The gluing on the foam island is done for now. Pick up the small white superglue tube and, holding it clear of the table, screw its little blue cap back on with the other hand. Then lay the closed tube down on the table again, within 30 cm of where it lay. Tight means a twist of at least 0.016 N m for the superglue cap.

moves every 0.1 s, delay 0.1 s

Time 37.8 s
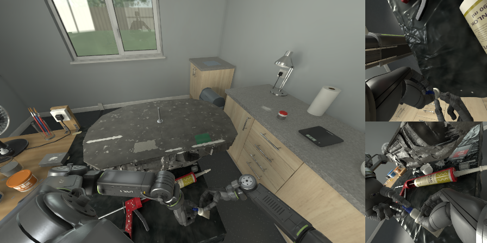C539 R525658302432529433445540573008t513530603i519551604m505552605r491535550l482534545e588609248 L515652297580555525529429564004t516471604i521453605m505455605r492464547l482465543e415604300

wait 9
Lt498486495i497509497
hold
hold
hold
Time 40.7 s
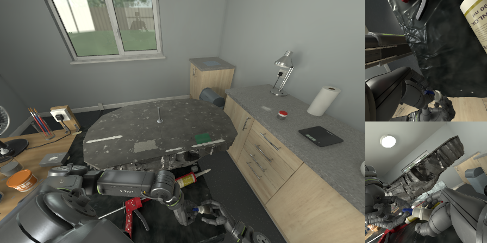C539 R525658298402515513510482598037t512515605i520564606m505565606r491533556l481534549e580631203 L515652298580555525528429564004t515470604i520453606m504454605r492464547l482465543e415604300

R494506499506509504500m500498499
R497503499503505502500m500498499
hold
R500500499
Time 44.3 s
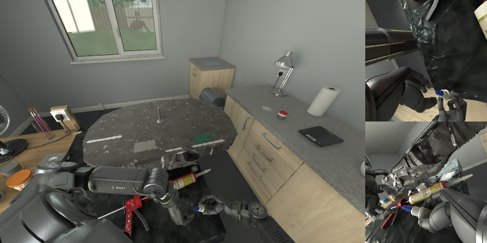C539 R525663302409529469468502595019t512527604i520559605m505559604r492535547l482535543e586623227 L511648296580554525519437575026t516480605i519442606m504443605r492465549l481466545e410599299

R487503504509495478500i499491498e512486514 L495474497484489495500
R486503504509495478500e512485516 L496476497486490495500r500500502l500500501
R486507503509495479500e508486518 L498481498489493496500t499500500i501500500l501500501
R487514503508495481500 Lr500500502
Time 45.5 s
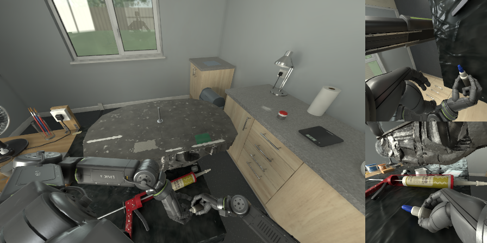C539 R518675305433567469459502591019t512528604i520559605m505559604r492536547l482535543e587618236 L509637295580555525503454589031t513483604i520439606m505439605r492466555l482467550e404588300

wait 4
R500499498
L501500498
hold
hold
hold
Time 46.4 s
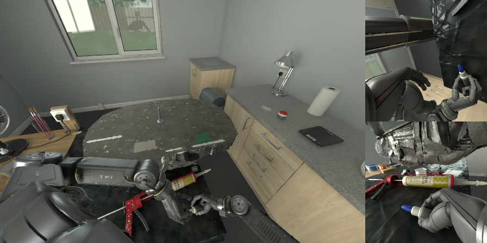C539 R518675305433567469459502591019t512528604i520559605m505559604r492536547l482535543e587618236 L509638295580555525503454589031t513483604i520439606m505439605r492466555l482467550e404589300

Rt501506498i500496499m500498499
Rt501500500i500499500m500499500
Rt500499500i500501500m500501500
Rt500499500i500502500m500502500
Rt500499500i500502500m500503500
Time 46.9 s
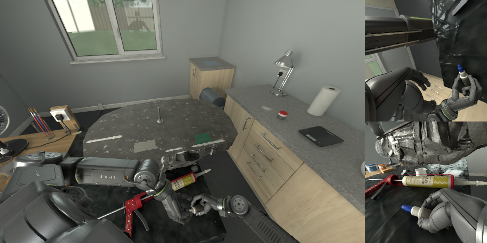C539 R518675305433567469459502591021t512526604i520560605m506559605r492536547l482535543e587618236 L509638295580555525503454589031t513483604i520439606m505439605r492466555l482467550e404589300

Rt500498500i500503500m500503500
Rt500488500i500508500m500508500r500500501l500500502
Rt500488500i500507500r500498505l500499503
Rt500490500i500504500m500504500l500499505
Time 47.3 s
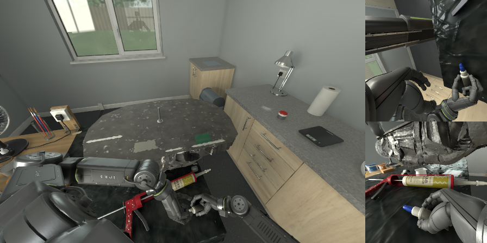C539 R518675305433567469459502591029t512522604i520564605m506564605r492536547l482535543e587618236 L509638295580555525503454589031t513483604i520439606m505439605r492466555l482467550e404589300

Ri500499500r500499503
Rt501497500r500500502
Rr500500502l500500501
R502495499l500500501
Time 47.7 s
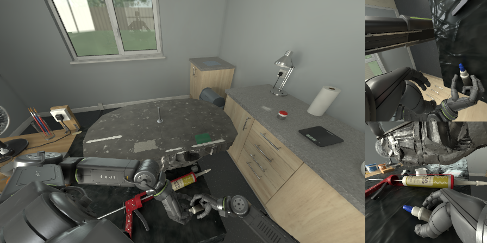C539 R518675305433567469459502591042t512513604i520567605m506568605r492534552l482534548e587618236 L509638295580555525503454589031t513483604i520439606m505439605r492466555l482467550e404589300

R504489500r500500502
R508481501r500500502l501499502
R514473502
R521468503
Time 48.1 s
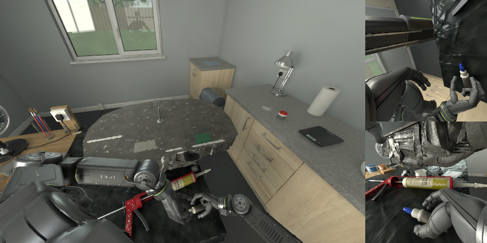C539 R519672306433567469459502591043t513511604i520567605m506568605r492534554l482533549e589617236 L509638295580555525503454589031t513483604i520439606m505439605r492466555l482467550e404589300

R527464503500500500500
R530465503e524480498
R529468503
R524473502
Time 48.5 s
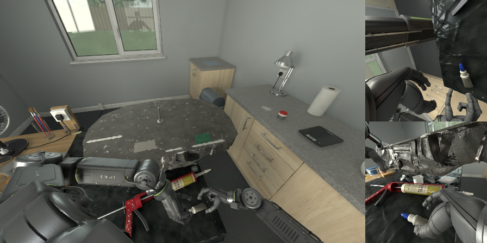C539 R527661307433568469460502591043t513511604i520567605m506568605r492534555l482533550e597611235 L509638295580555525503454589031t513483604i520439606m505439605r492466555l482467550e404589300

R519478501
R513484500
hold
hold
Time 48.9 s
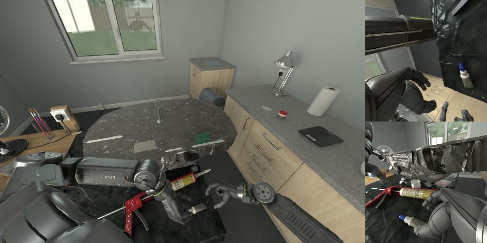C539 R534653308433568469460502591043t513511604i520567605m506568605r492534555l482533550e602607234 L509638295580555525503454589031t513483604i520439606m505439605r492466555l482467550e404589300

hold
hold
hold
hold
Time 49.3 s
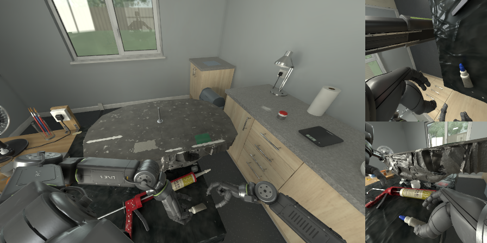C539 R535653308433568469459502591043t513511604i520567605m506568605r492534555l482533550e602607234 L509638295580555525503454589031t513483604i520439606m505439605r492466555l482467550e404589300

hold
hold
hold
hold
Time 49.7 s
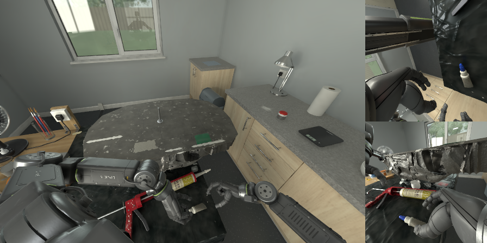C539 R535653308433567469459502591043t513511604i520567605m506568605r492534555l482533550e602607234 L509638295580555525503454589031t513483604i520439606m505439605r492466555l482467550e404589300

done
